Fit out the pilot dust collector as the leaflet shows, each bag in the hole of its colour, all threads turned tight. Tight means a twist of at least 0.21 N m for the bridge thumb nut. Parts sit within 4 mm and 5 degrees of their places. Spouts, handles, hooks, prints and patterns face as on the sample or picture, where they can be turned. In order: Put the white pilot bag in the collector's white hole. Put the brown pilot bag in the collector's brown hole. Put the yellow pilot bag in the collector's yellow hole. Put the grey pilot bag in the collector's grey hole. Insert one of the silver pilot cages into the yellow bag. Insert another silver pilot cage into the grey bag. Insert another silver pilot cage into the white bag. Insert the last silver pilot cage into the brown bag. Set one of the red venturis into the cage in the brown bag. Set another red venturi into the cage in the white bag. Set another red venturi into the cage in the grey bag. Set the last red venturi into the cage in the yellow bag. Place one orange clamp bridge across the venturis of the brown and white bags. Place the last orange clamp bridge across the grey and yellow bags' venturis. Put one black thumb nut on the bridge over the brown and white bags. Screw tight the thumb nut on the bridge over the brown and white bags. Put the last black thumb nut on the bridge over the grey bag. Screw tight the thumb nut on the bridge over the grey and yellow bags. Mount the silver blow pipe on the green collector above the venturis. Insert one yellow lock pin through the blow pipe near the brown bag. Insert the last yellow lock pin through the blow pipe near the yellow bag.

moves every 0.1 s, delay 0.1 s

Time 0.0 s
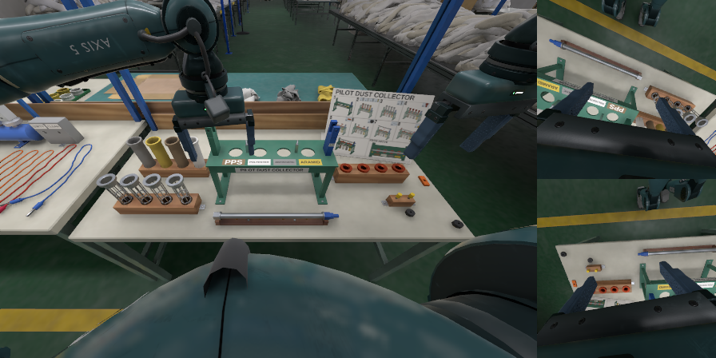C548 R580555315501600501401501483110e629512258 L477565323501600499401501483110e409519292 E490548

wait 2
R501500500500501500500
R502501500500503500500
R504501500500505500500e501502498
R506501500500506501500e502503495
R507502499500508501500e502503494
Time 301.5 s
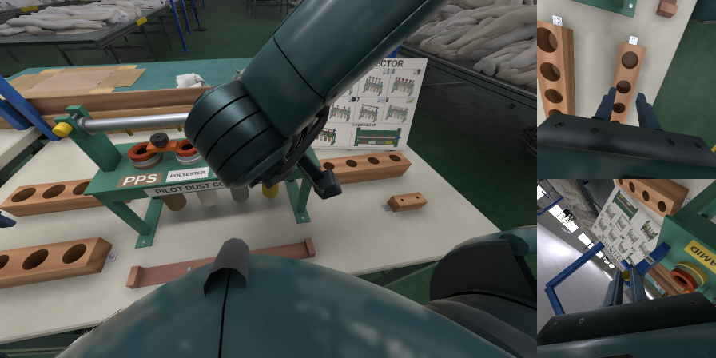C548 R521540323546534582451587491014e553472285 L384576282501600500516500401035e367539211 E490548

R499500506
R499500506
R499500506
R499500506
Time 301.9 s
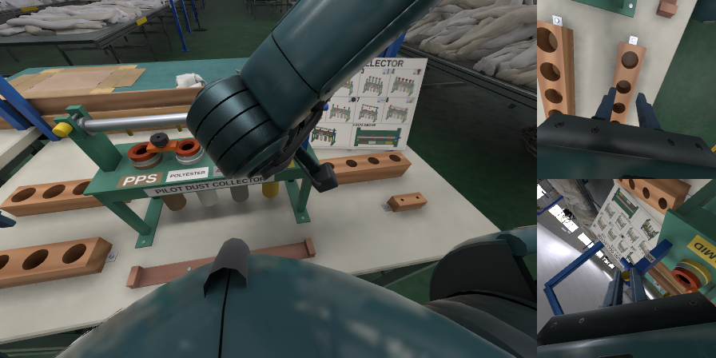C548 R520540326546534582451587491014e553472286 L384576282501600500516500401035e367539211 E490548

R499500505
R500500500
hold
hold
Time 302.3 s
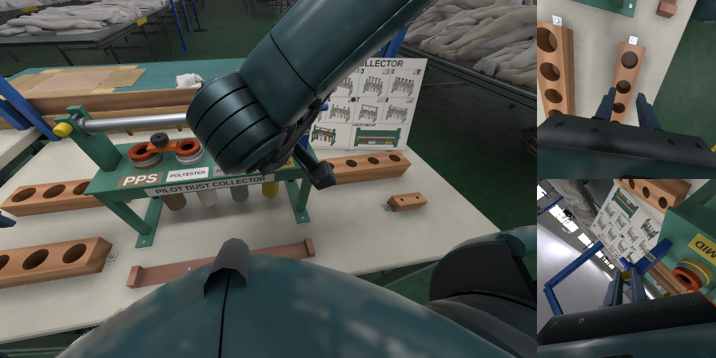C548 R520540326546535582451587491014e553473286 L384576282501600500516500401035e367539211 E490548

hold
hold
hold
R500500500500500500519
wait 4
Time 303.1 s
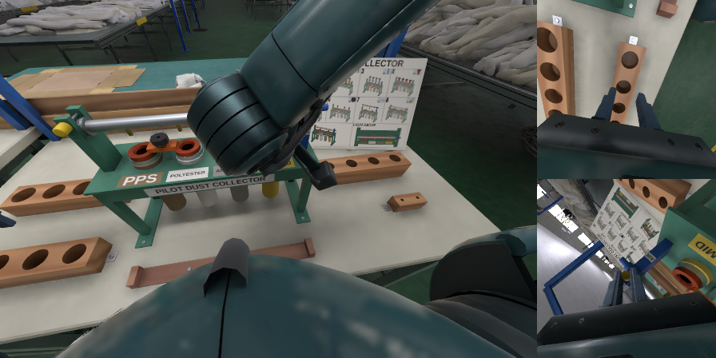C548 R520540326546534582451587491017e553473286 L384576282501600500516500401035e367539211 E490548

hold
hold
hold
R500500497
R502500489
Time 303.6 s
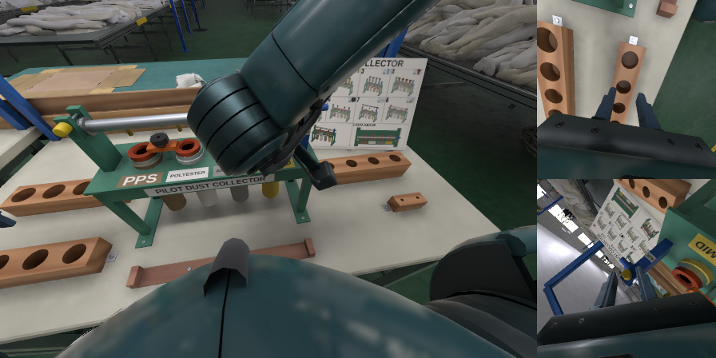C548 R520540326546534582451587491033e553473286 L384576282501600500516500401035e367539211 E490548

R504501484
R507502485500500501500
R513505491499500503500
R524510501497502506500
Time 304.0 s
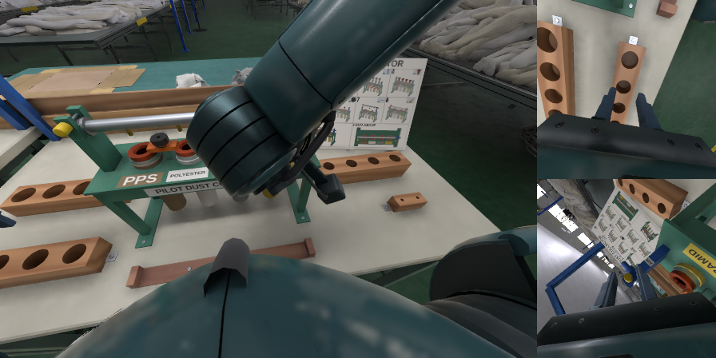C548 R522540321545535582451586491033e553472284 L384576282501600500516500401035e367539211 E490548

R532515510495503510500
R536518514494504514500
R534518513493505516500e557515503
R530516511492506516500
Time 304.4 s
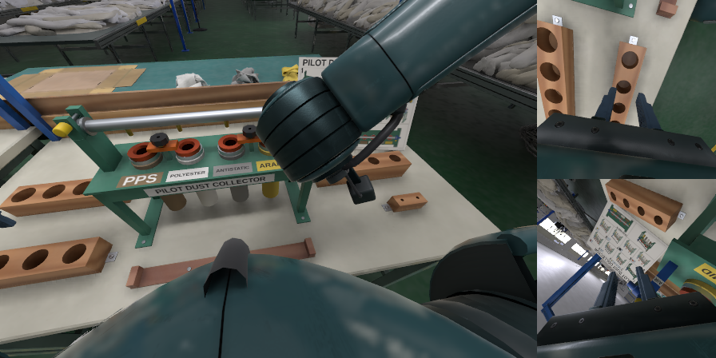C548 R534546323542546578439578487033e570475287 L384576282501600500516500401035e367539211 E490548

R525514509492507515500
R522513508492507515500e550530501
R520512507492507515500e549535501
R519511506492508515500
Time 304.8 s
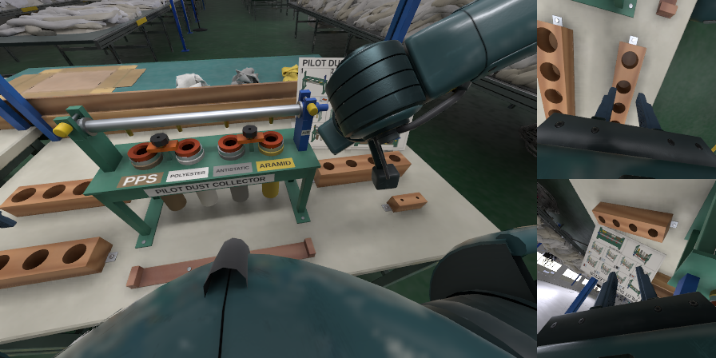C548 R545552328537563568422561486033e593484287 L384577282501600500516500401035e367539211 E490548

R519510506491509514500
R518510505491509514500e534532493
R518510505491509513500e531535494
R519511505491510513500
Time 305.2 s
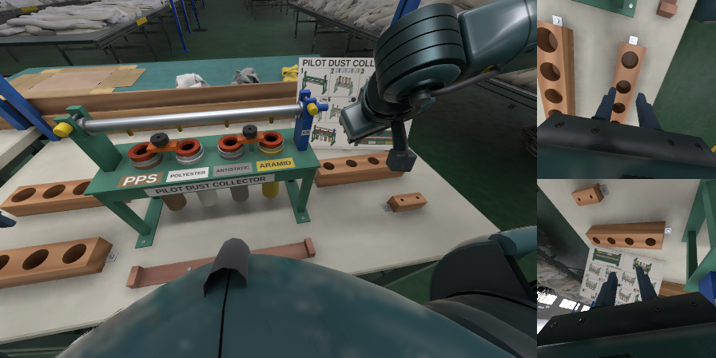C548 R553557330529578555409541490033e609498285 L384576282501600500516500401035e367539211 E490548

R519510504491510512500
R519510503490510512500
R520511503490510511500
R521511503490511511500
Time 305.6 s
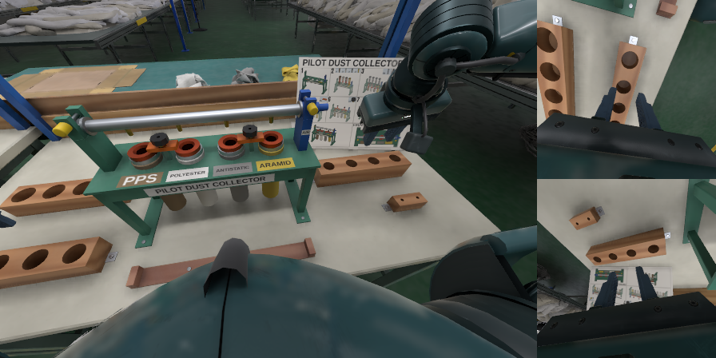C548 R562561332521590539403523500033e619510280 L384576282501600500516500401035e367539211 E490548

R524512502489511510500
R527513499489511510500
R531514495489511509500
R535516487489512508500
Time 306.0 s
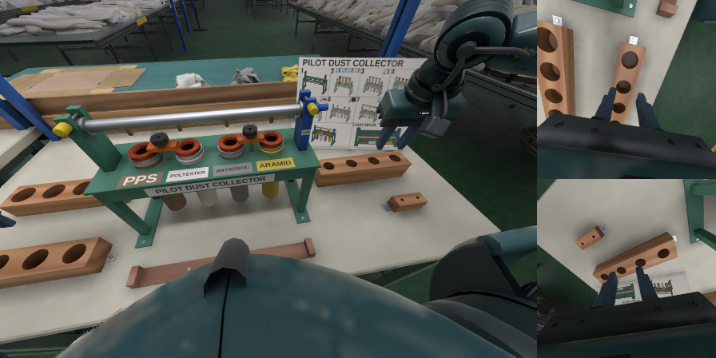C548 R572566333511597521401508514033e625519275 L384576282501600500516500401035e367539211 E490548

R538517480489511507500
R538517474491509506500
R533514473493506504500
R524510478496504502500
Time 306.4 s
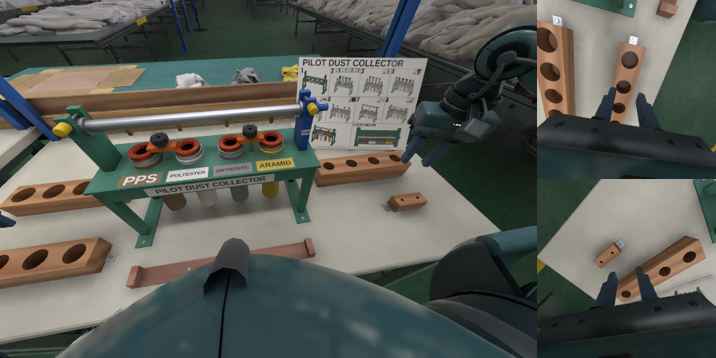C548 R588573325502600505404501528033e632534264 L384576282501600500516500401035e367539211 E490548

R515506487498502501500
R507503494
hold
hold
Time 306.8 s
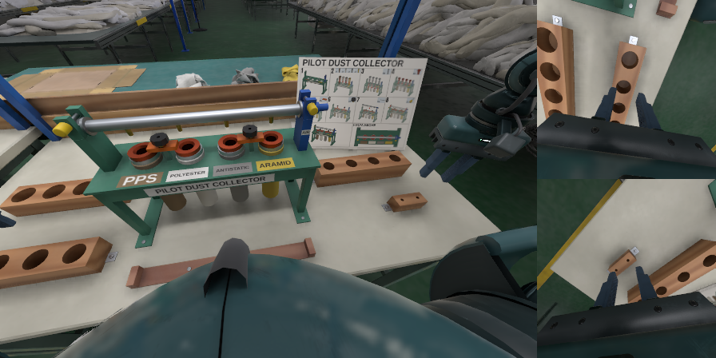C548 R595577318499600501405499532033e633543257 L384576282501600500516500401035e367539211 E490548

E501500
E514495
E540486
E569476
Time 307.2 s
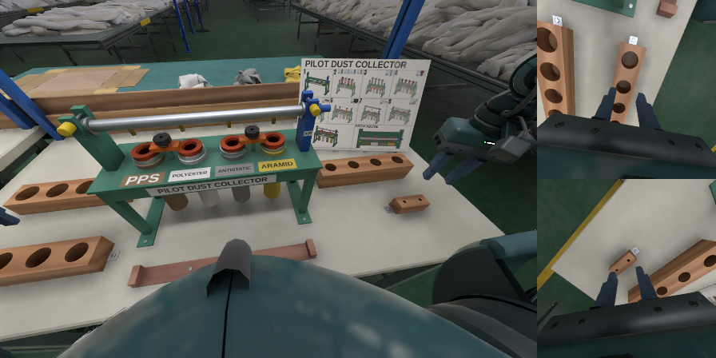C548 R598577316500600501406500534033e634543253 L385576285501600500513500401035e367540215 E492548

E586471
E580473
E555481
hold
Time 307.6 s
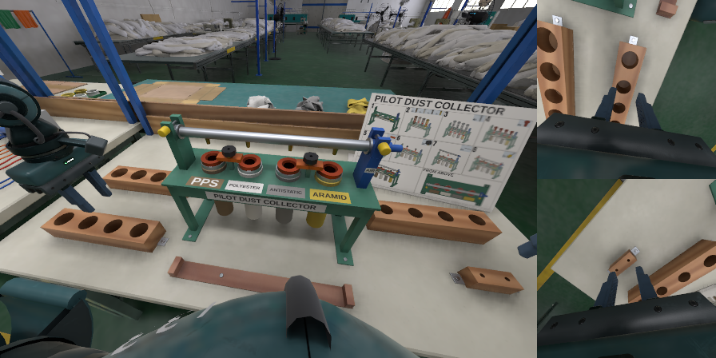C541 R620579279500600501422500563033e634546208 L409579318500600499481500402035e369542257 E511541

hold
hold
hold
hold
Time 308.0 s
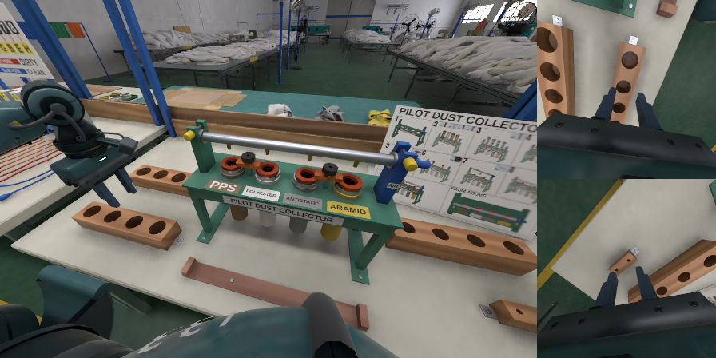C540 R623580271500600501426500568033e633546200 L415579324500600499475500403035e371542265 E514540

hold
hold
hold
hold
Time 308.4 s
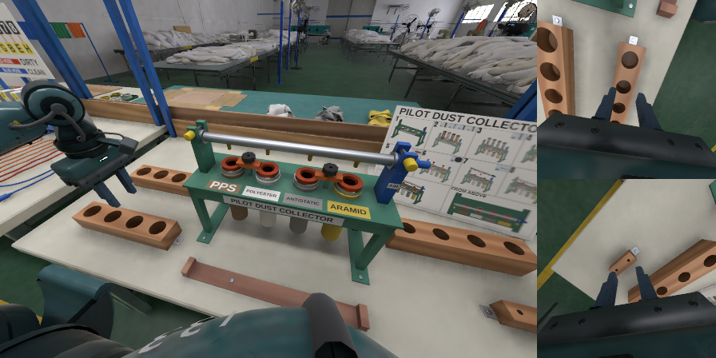C540 R623580271500600501426500568033e633546199 L415579324500600499474500403035e371542265 E514540

hold
hold
hold
hold
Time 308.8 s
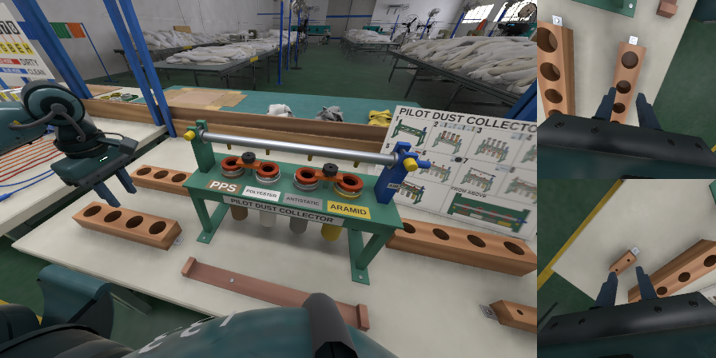C540 R623580271500600501426500568033e633546199 L415579324500600499474500403035e371542265 E514540

done
